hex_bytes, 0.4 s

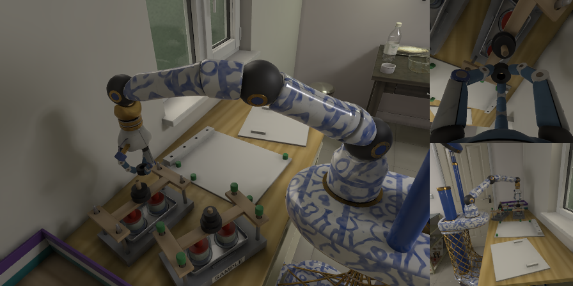R -242 526 637, -3 100 4, -78 -4 63, 29, tips 0 -22 146, 19 11 146, -20 12 146. Base. Camera 744, -3 58 82, 100 5 0

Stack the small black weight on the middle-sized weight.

9867A17EB800800800E6F800800800800800800800800800800800800
